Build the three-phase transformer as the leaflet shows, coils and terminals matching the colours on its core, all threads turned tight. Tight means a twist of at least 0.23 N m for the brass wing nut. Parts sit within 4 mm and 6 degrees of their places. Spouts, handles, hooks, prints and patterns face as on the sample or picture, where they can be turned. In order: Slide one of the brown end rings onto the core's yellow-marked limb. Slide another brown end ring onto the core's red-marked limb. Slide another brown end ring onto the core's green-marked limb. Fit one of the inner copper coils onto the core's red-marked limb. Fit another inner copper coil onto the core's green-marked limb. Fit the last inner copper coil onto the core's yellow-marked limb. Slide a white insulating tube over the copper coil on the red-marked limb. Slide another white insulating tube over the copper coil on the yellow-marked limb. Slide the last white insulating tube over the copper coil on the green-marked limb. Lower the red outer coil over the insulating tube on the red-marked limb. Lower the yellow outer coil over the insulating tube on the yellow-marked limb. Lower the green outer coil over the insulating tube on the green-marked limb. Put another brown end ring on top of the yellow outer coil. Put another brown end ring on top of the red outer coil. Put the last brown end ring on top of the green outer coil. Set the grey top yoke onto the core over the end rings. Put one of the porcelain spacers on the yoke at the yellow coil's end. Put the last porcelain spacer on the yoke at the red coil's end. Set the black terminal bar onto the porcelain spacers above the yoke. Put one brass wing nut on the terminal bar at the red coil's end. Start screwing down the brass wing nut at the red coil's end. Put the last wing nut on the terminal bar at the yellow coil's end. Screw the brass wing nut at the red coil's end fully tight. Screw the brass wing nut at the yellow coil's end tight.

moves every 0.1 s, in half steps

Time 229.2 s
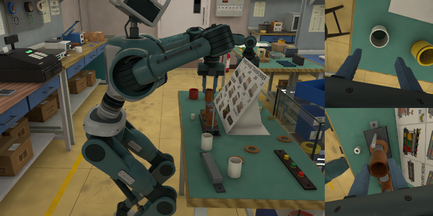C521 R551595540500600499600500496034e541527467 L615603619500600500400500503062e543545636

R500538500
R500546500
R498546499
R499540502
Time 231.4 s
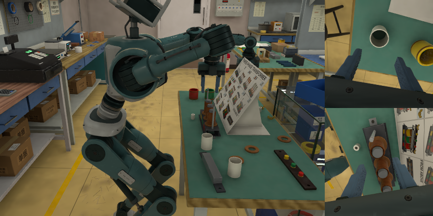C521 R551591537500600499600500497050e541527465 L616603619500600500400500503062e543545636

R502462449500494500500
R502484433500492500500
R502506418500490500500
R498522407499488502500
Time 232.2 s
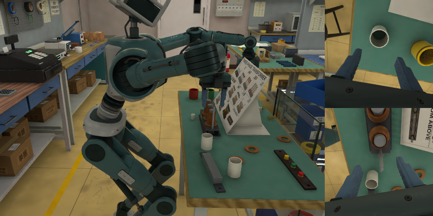C521 R548596499500600500599500513063e524534431 L615603619500600500400500503062e543545636

R463532411499488502500e426540426
R464528419500490500500
R469524434500492500500
R478516452497494500500
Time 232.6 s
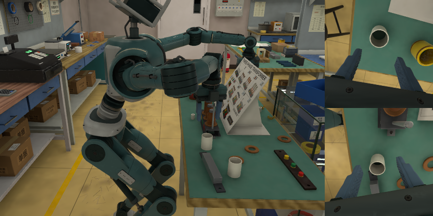C521 R540602483500600500598500520063e508543417 L615603619500600500400500503062e543545636

R486510470497496500500
R493506484
R497502495500498500500
hold
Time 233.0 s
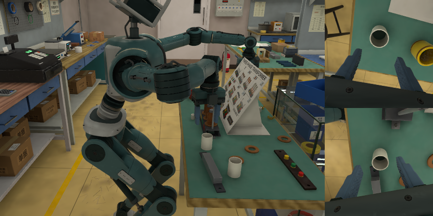C521 R539603480500600500597500522063e503546414 L615603619500600500400500503062e543545636

hold
hold
R501506496
R502514491
R503526487
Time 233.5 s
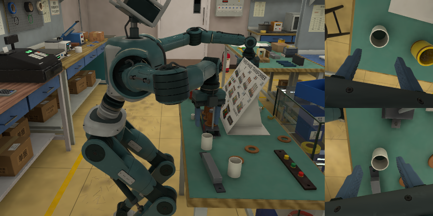C521 R539606479500600500597500522063e502547414 L615603619500600500400500503062e543545636

R504536483
R503540484
R502540488
R501534493
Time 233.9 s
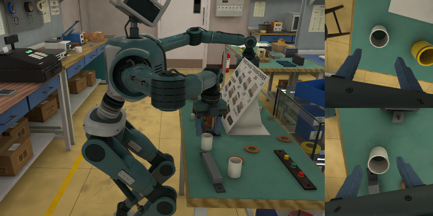C521 R540614476500600500597500522063e500550413 L615603619500600500400500503062e543545636

R498528499
R499518502
R502510501
hold
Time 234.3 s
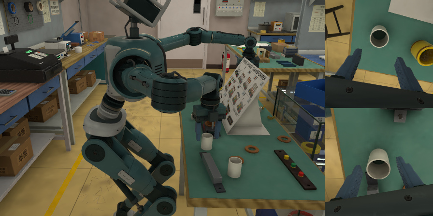C521 R540618476500600500597500522063e501552413 L615603619500600500400500503062e543545636

R500502500
R500500500500500500474e500494500
Re500494500
R500500500
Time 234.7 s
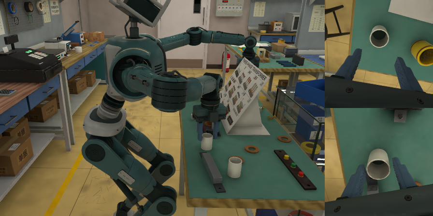C521 R540618476500600500597500522045e501551413 L615603619500600500400500503062e543545636

hold
hold
hold
R500500500500500500497
R500500500500500500497
R500500500500500500497
R500500500500500500497
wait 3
R500490500
R500474500
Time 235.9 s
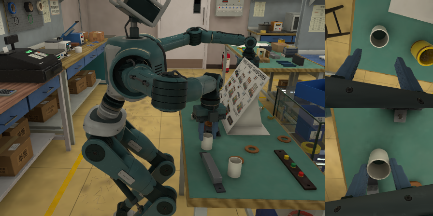C521 R540617476500600500597500522040e501551413 L616603619500600500400500503062e543545636

R500452503500502500500
R500434506
R500420516500502500500
R499416528500506500500e520456517
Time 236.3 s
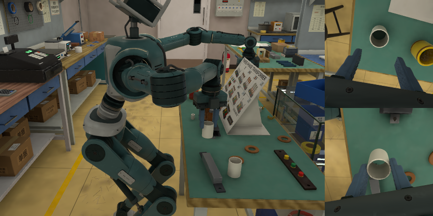C521 R540603477500600500598500521040e501547413 L615603619500600500400500503062e543545636

R499424547500510500500
R499434562500512500500
R498444577499514502500
R497452587500516500500
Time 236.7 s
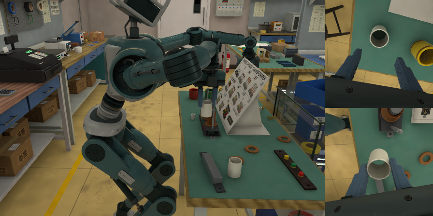C521 R539588491500600499599500512040e511535422 L615603619500600500400500503062e543545636

R497458592500516500500e557438569
R499460591502516501500e550440574
R499466578502516501500
R498474561501512498500
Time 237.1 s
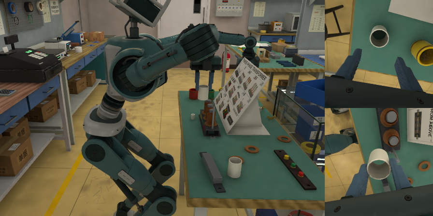C521 R539579510500600499600500500040e522523437 L616603619500600500400500503062e543545636

R499484541501508498500
R499490526
R499496510
R500498503
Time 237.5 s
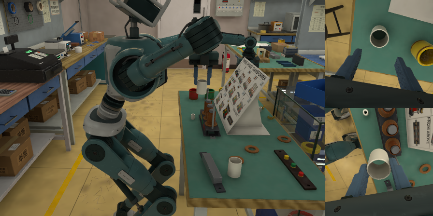C521 R538577516500600499600500496040e525520443 L616603619500600500400500503062e543545636

hold
hold
R505502497 L501506496
R514506493 L501512490
R526510488 L503524481
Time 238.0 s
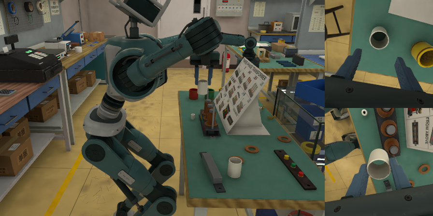C521 R540577516500600500600500496040e525521442 L616604618500600500400500503062e543546636

R536516483 L505534475
R540526481 L504538477
R537534484 L501538483
R526546491e507516495 L499534492
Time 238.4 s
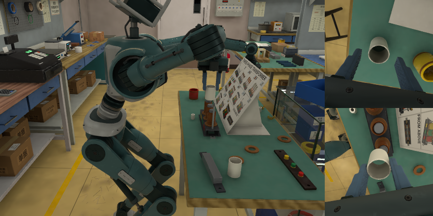C521 R548583512500600500600500496040e527525440 L616612613500600500400500503062e545550633

R515554495 L500528497
R505550497500500500500 L500520500
R501542498 L500512500500500500474
R498534499 L500506500
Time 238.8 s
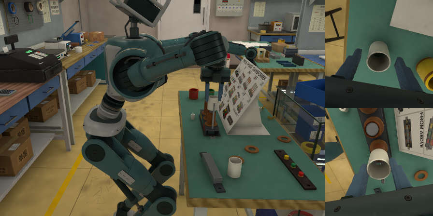C521 R550594511500600500600500496040e529529440 L617617613500600500400500503058e546552633

R499528502
R500532500
R500540500
R500544500
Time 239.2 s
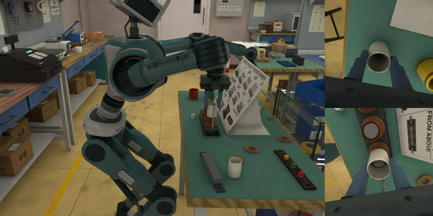C521 R550601511500600500600500496040e531533440 L617617613500600500400500503040e546552633

R499542502
R500532500
R500518500
R500508500
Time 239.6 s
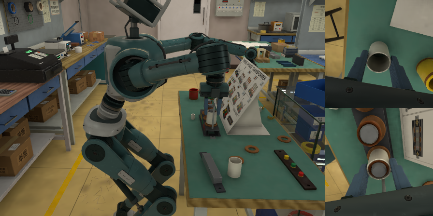C521 R550608511500600500600500496040e532536441 L617617613500600500400500503040e546552633

hold
hold
R500500500500500500517 L500488500
R500498500 L500472500
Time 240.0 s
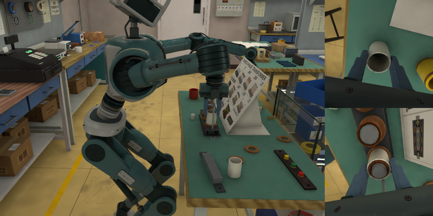C521 R550609511500600500600500496043e532536441 L616616613500600500400500503040e546552633

R500490500 L500446500e500470497
R500476500 L500424500e495458496
R501454498e487476497 L490410505
R501436496e480468493 L477408509499500502500
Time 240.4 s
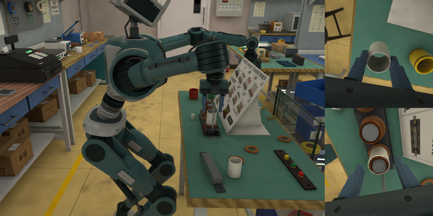C521 R550603511500600500600500496057e531533440 L616601613500600500400500503040e544544634

R500428487 L454420514
R502432476500500500506 L432438515
R504448459 L414458508
R504468443 L402470498497500500500
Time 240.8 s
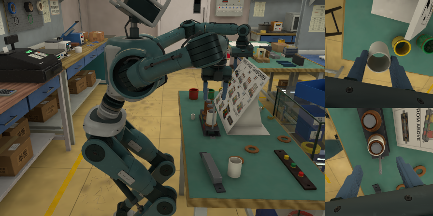C521 R550589506500600500600500496063e525529435 L602588615500600500400500503040e534537646

R504492425 L399480477e441484557
R504510412 L404484458
R507522403 L417488437
R508526399e436538445 L430490422
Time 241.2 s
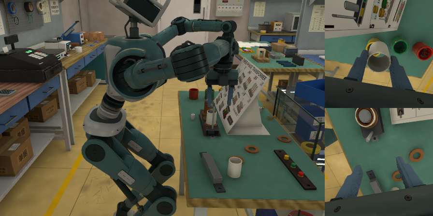C521 R551590487500600500600500496063e513536422 L581584607501600499400501503040e524534655

R506528397 L443490407499502502500
R507528396 L455490396e525474461
R507530396 L467490391e533468446
R508528399 L474488391497500500500e538470437
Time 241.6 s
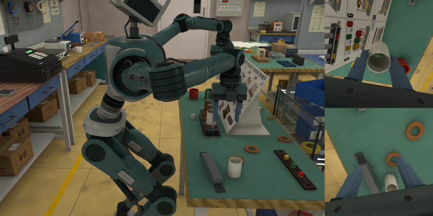C521 R553596464500600501600500496063e498545413 L571582585500600499400500504040e529528647

R506528400 L477488391e539474430
R507526406 L479488390499500502500e538476422
R506522419 L480488391e535476416
R505516436 L479488398502500501500e527478416
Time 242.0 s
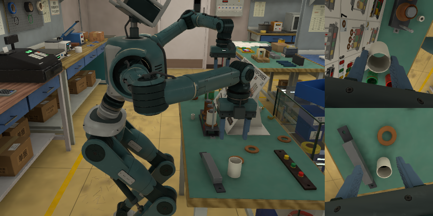C521 R554602444499600501600501496063e488552409 L567579561500600499400500504040e537522630

R502512457 L481488415e520482425
R501508474 L485490432501500498500
R502502488 L489494454501500498500
R500500497 L492496472
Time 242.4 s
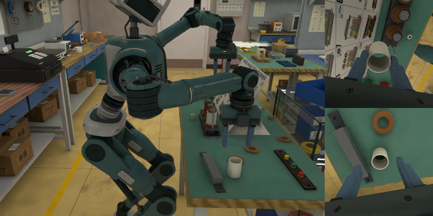C521 R555604437500600501600500496063e486554409 L563577546500600501400500504040e540519616

L496498489
hold
hold
R500506497 L494502500
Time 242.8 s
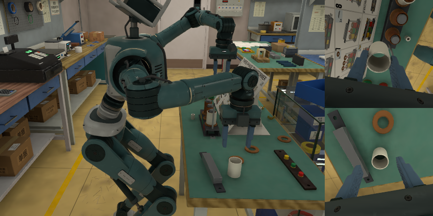C521 R555604437500600500600500496063e486554408 L563577545500600500400500504040e541519615

R501514493 L486506498
R499526489 L473510495
R500536487 L462516492
R500540487499500502500 L458526491e498494496
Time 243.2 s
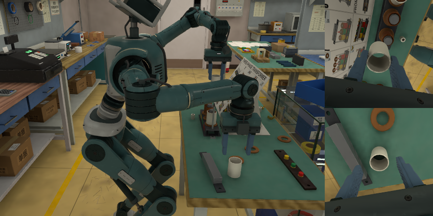C521 R555610435499600500600501496063e485555408 L556580543500600501400500504040e540519615

R501540490 L462536492
R500536494 L473546495
R498528499 L484554497
R500518500 L491550498
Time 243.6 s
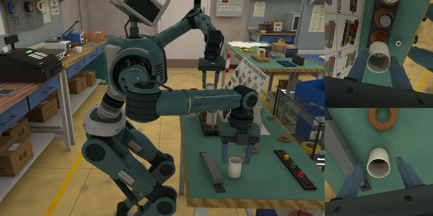C521 R554617434499600500600501496063e485556408 L551590542500600501400500504040e542520614

R500510500500500500474 L497542500
L500534500e505508494
R502502501 L500528500
L500534500
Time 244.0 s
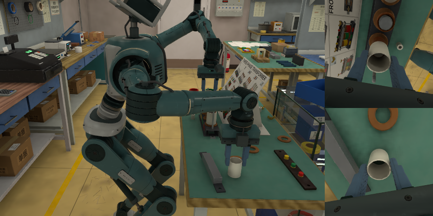C521 R555618434499600500600501496040e485556408 L551598542500600501400500504040e544523613

R500500500 L500542500
L500544500
R500500500501500498496 L500542500
L500530500
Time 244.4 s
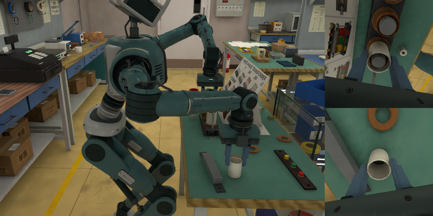C521 R555618434499600500600501496040e485556408 L551607542500600501400500504040e546528612

L500518500
L500508500
L500502500
hold
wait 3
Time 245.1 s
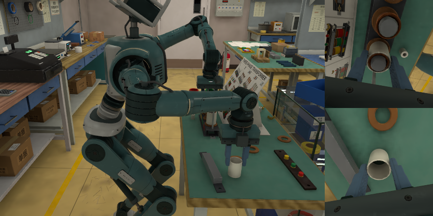C521 R555618434499600500600501496040e485556408 L551609542500600501400500504040e547529611

R500490500 L500500500500498500517
R500476500 L500498500
R500454500 L500490500
R499434504 L500476500e492484501
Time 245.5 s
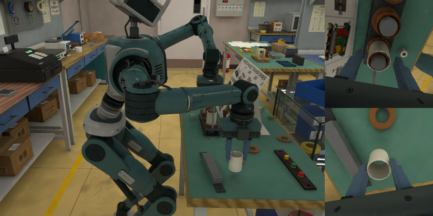C521 R555611434499600501600501496040e484556408 L551607542500600501400500503057e546528611

R497424516 L500454500e486474504
R497424529 L500436503e482470511
R494432544497500500500 L500428513500504500500
R491444560 L499430526500506500518
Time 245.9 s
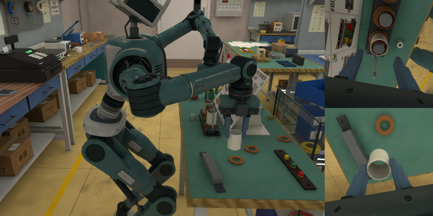C521 R553595442500600499600500496040e487553409 L551593544500600501400500505057e543522614

R488458579e529470509 L497446540500508500500
R486468590e532462512 L496468554500512500500
R485474598 L496490573500516500500
R484476602 L496508588502518501500e471514583
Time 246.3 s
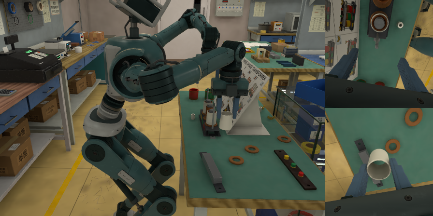C521 R550588462500600499600500496040e494545412 L550588557500600500401500515075e538521627

R484478602 L495520598502518501500
R484478602503500500500 L494526603500520500500
R484478602 L493530604501522498500
R484478602e558448549 L493530604503520500500e443540585
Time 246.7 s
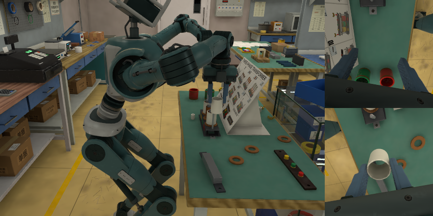C521 R547583484500600499600500496040e507536419 L548594580500600500405500530075e529529648

R484478602 L494528603502520501500e434540580
R484478602 L494526603500522500500
R484480602 L492528601500520500500
R485484600 L492526596503518500500
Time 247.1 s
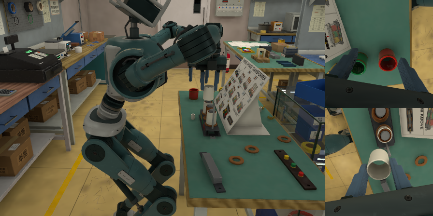C521 R543578507500600499600500496040e520525433 L546600601500600499410500544075e512540665

R485488600e546458581 L494522581503516500500
R485492595 L496518563502514501500
R488494579 L498512543500510500500
R491498563 L499506526
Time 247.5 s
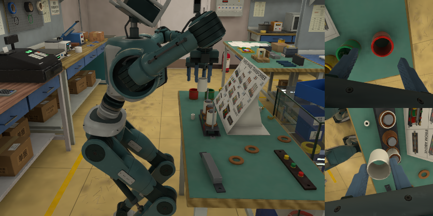C521 R540577526500600499600500496040e528517451 L545603613500600499415500552075e500548672

R493500542 L500502513501502498500
R496500526
hold
hold
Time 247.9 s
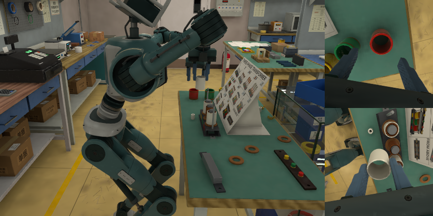C521 R539577531500600499600500496040e531516457 L545603615500600500415500553075e499549673

R500500500
hold
L500502500
R505502497 L498506499
R514504493 L495514496
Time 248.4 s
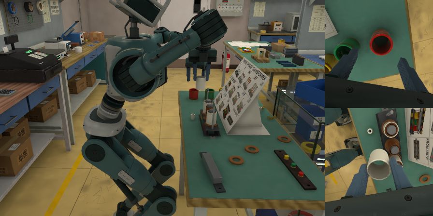C521 R540577530500600499600500496040e531516457 L545604614500600500415500553075e499550673

R526510488 L494526495
R537516484 L491536495
R538526483e506516490 L491540495
R536534486e508516494 L494540498
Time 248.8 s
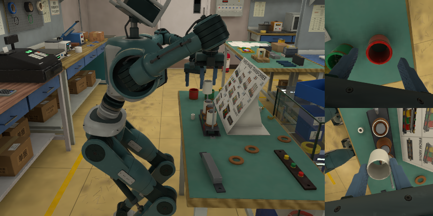C521 R548582527500600500600500496040e532519455 L543612613500600500415500553075e499551673

R526546488500500500500e512522495 L497536497
R515554492e514524499 L498528499
R505550497e511520499 L500518500
R502542501500500500500e510516503 L500510500500500500473
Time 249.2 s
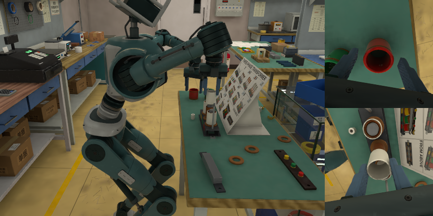C521 R551593526500600499600500496040e535524454 L543617613500600500415500553075e500552673

R500534500 L500506500
R500528500
R497532500
R499542502
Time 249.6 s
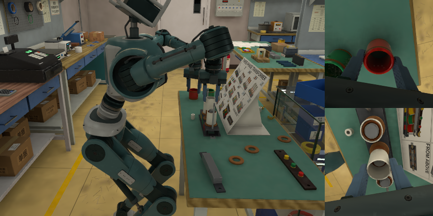C521 R550600526499600499600500496040e537527455 L543618613500600500415500553052e500553673

R500544500
R500542500
R500530500 L500500500500500500495
R500518500
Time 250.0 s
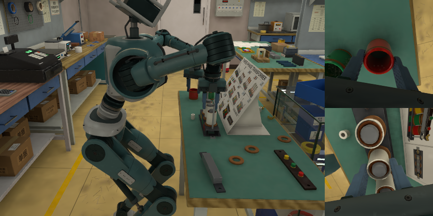C521 R551608526500600499600500496040e539531456 L543618613500600500415500553052e500553673

R500508500
hold
hold
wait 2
R500500500500500500517 L500488500
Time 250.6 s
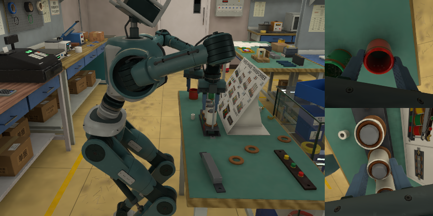C521 R551609526500600499600500496040e539532456 L543618613500600500415500553052e500553673

R500498500 L500474500
R500488500 L501450498
R500476500 L502430494e500476497
R500452500 L504420483500498500500e513464490
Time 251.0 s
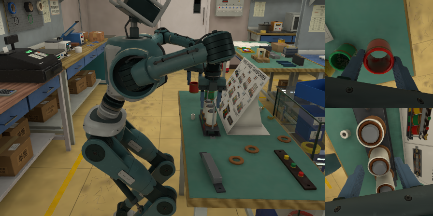C521 R551605526499600499600501496057e539530455 L543606612500600500415500553052e499550673

R501430498 L508420470500494500500e527458484
R505418491502502501500 L511428454500492500500
R511418483503504500517 L514440438500490500500
R523436467506508500500 L516454419500488500500
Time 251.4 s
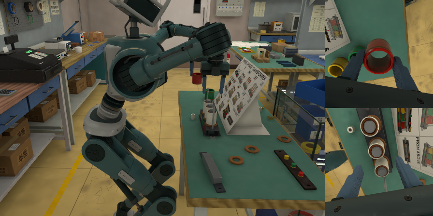C521 R552587523500600501600500494065e534524452 L545591601500600501412500547052e508540667

R537460450506514500500e470496456 L518464408500486500500e573440436
R554486433507520501500e470510448 L519470401499486502500e569440425
R565502424508524499500 L519470398497486500500e565446418
R570512421507526498500 L520470396498484499500e561454413
